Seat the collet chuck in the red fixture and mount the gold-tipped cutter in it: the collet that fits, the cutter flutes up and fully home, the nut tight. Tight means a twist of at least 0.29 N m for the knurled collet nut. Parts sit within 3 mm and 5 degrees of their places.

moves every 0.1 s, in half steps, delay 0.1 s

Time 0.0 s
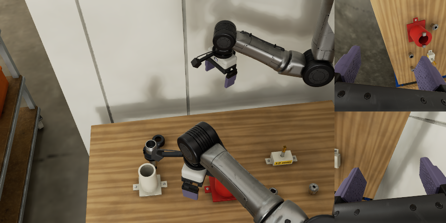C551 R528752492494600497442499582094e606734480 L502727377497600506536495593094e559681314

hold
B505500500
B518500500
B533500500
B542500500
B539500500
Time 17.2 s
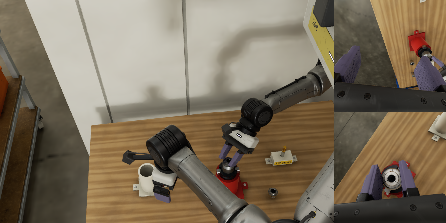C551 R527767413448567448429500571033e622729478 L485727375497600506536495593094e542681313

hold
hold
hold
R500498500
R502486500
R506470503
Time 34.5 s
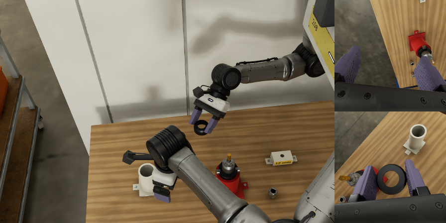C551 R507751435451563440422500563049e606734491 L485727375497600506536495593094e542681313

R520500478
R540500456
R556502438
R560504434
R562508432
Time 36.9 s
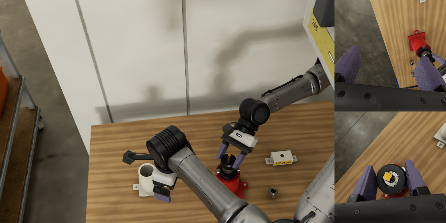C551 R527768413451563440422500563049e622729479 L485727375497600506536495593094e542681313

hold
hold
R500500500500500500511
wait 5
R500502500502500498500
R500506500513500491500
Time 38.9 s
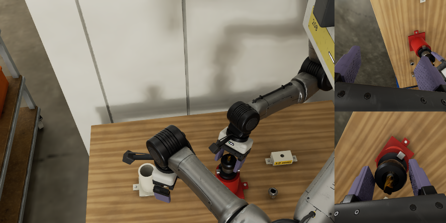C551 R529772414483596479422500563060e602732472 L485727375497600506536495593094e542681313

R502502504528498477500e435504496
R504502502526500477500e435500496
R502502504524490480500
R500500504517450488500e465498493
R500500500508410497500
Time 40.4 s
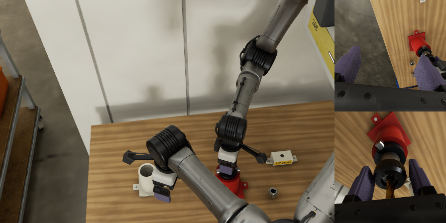C551 R529772415500600500483500401060e554727493 L485727375497600506536495593094e542681313

R500500500500386498500
R500500500500384498500e433464512
R500500500500384498500
R500500500500386500500e450470507
R502500500500386500500
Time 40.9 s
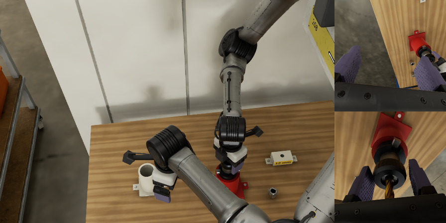C551 R529772415500600501576500435060e539719496 L484727375497600506536495593094e541681313

R502500500500386498500
R498498500500384498500
R498498500500384500500
R500500500498386500500
R500500500500386498500
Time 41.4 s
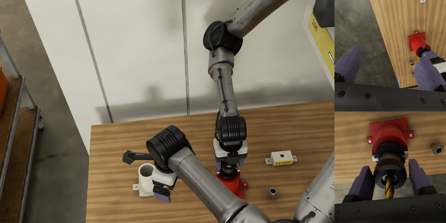C551 R529772415500600501595500532060e526709495 L485727375497600506536495593094e541681313

R500500500500384498500
R500498498500384500500
R502498500500386500500e460450480
R500498500500386500500
R498500500500384500500
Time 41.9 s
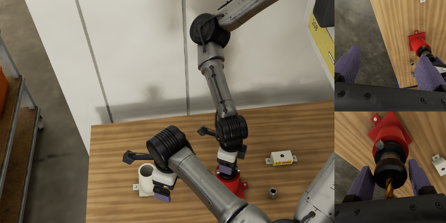C551 R529772415500600501522499598060e516697490 L485727375497600506536495593094e542681313

R500502500500384498500
R502500500500384498500
R500498500500386500500
R500498500498386500500
R500500500500396498500
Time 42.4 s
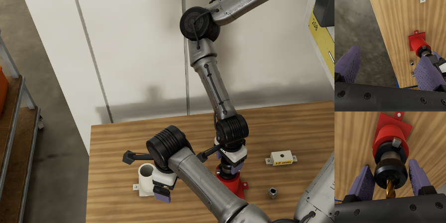C551 R529772415500600500421500561060e509686484 L485727375497600506536495593094e542681313

R500500500500434500500
hold
hold
hold
R500500500500500500460
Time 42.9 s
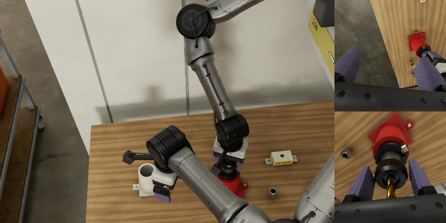C551 R529772415500600500407500536060e508683481 L485727375497600506536495593094e542681313

R500500500500500500460
R500500500500500500460
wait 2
R500500500500500500460
R502500500500500498490
R502500500500500498490
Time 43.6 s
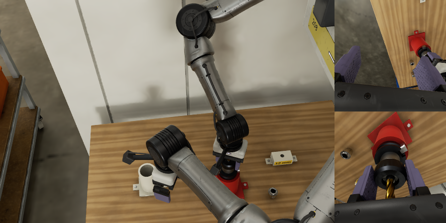C551 R529772415500600500407500536049e508683481 L484727375497600506536495593094e542681313

R502500500500510498490
R502500500500550498500
R502500500500590498500
R502500500500610498500
R502500500500614500500
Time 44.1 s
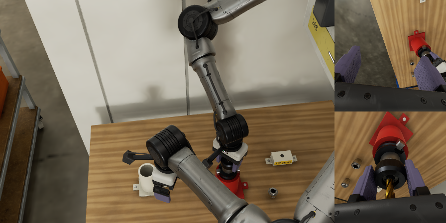C551 R529772415500600500437500578049e511689486 L484727375497600506536495593094e542681313

R502500498500616500500
R502500498500616498500e526542524
R502500498500616500500
R502500498500616500500
R502500498500614500500
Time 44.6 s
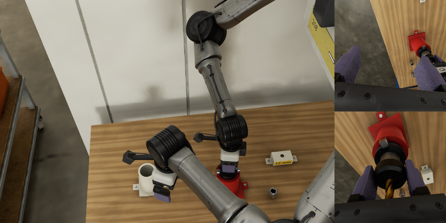C551 R529772416500600501533500594049e518700492 L484727376497600506536495593094e542681313

R502500498500614500500
R502500498500616500500
R502500496500616500500
R502500496500616500500
R502500496500616500500e545538506
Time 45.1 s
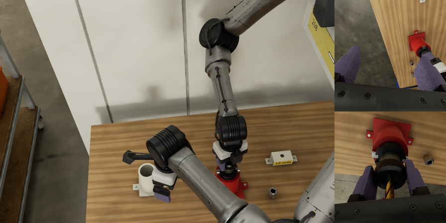C551 R529772416500600501598500521049e529711496 L484727376497600506536495593094e541681313

R500500496500614500500
R500500496500614500500
R500500496500616500500
R500500496500616500500
R500500496500616500500
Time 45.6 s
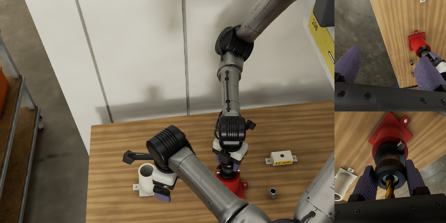C551 R529772416500600501569500428049e543721496 L485727376497600506536495593094e542681313

R500500496500614500500e559534488
R500500496500614500500
R500500498500616500500
R500500498500616500500
R498500498500616500500e565522470
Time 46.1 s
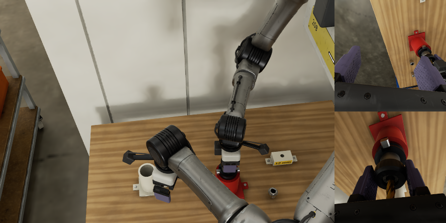C551 R529772416500600500475500403049e559729491 L485727375497600506536495593094e542681313

R498500498500616500500
R498500498500616500500
R500500498500616500500e568514457
R500500498500614500500
R500500498500614500500
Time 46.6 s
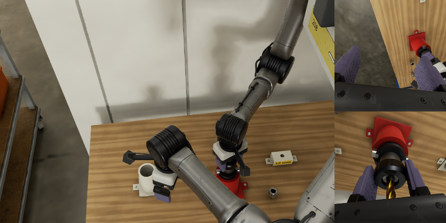C551 R529773415500600500404500470049e577733482 L485727375497600506536495593094e542681313

R500500498500616500500e565500444
R500500500500616500500
R500500500500606500500e537494464
R500500500500566500500
hold
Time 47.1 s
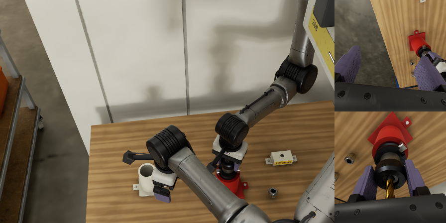C551 R529773415500600500417500555049e588733471 L484727375497600506536495593094e542681313

hold
hold
R500500500500500500510
R500500500500500500509
hold
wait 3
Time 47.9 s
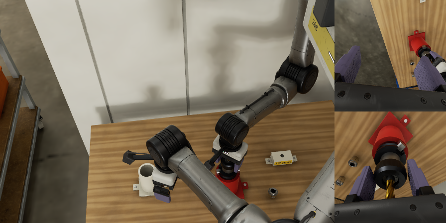C551 R529773415500600500418500557058e589733471 L485727375497600506536495593094e542681313

R500500500500490500500
R500500498500452500500e489502509
R500500500500410500500
R500500500500390500500
R498500502500386500500e429502557
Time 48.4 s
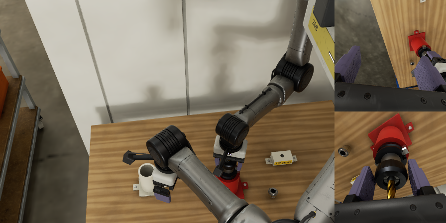C551 R529773415500600500400500508058e583733476 L485727375497600506536495593094e542681313

R500500500500386498500e417496558
R500500500500386498500
R500500500500388500500
R500500500500388500500e427482539
R500500500500386498500
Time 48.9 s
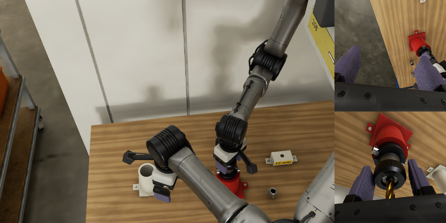C551 R529773415500600500441500419058e564731489 L485727375497600506536495593094e542681313

R498500502500386498500
R502500500500386498500
R500500500500388500500e434468520
R500498498498388500500
R498498500500388498500
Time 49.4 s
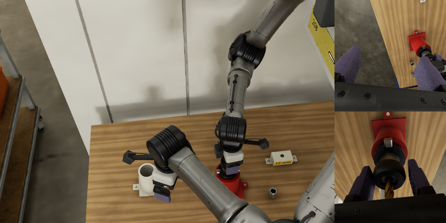C551 R529773415500600500537500407058e547723495 L484727375497600506536495593094e542681313

R500500500500386498500
R500500500500386500500
R500500500500386500500
R500500500500388498500
R500500500500388498500
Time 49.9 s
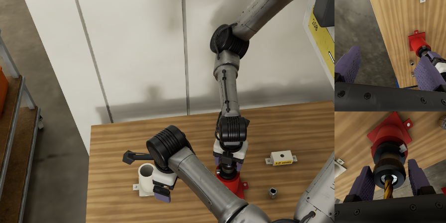C551 R529773415500600500599500483058e533714496 L485727375497600506536495593094e542681313

R500500500500386500500
R500498500500386500500
R500498500500386500500
R500500500500386498500
R500500500500388498500
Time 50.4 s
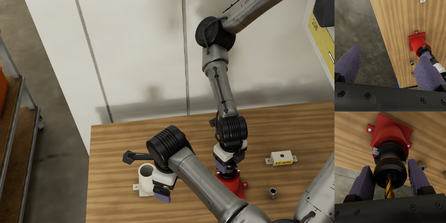C551 R529773415500600501566500575058e522704493 L485727375497600506536495593094e542681313

R500500498500388500500
R500498500500386500500
R500500500500386500500
R500500500500386498500
R502500500500388498500
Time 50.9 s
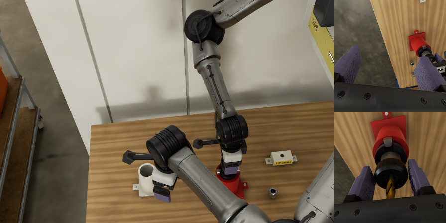C551 R529773415500600501471499596058e513693488 L485727375497600506536495593094e542681313

R500498500500388500500
R500498500500386500500
R500500500500396498500
R500500500500436498500
R500500502500476500500
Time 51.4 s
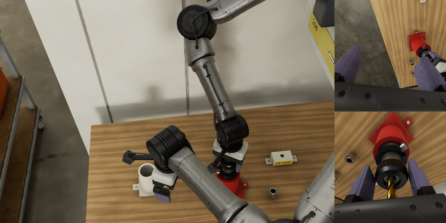C551 R529773415500600501408500539058e508683481 L484727375497600506536495593094e542681313

hold
R500500500
R498500498500502500460
R500500500500500500460
R500500500500500500460
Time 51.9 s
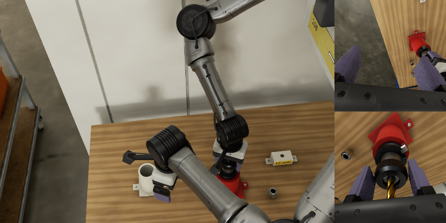C551 R529773415500600501407500537058e508683481 L485727375497600506536495593094e542681313

hold
hold
R502500500500500500460
R502500500500510500490
R502500498500550500490
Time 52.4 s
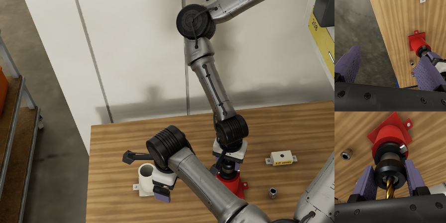C551 R529773415500600501408500540049e508683481 L484727375497600506536495593094e542681313

R502500498500590500490e514530523
R502500498500610500500
R502500498500614500500
R502500498500616500500
R504500498500616500500
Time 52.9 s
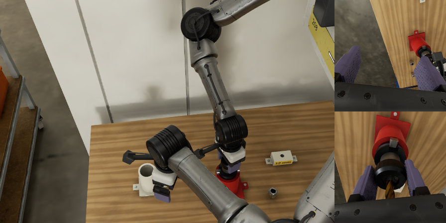C551 R529773416500600501485500599049e513693488 L484727375497600506536495593094e542681313

R504500498500616500500
R502500498500616500500
R502500498500616500500
R502500498500616500500e536542515
R502500496500616500500
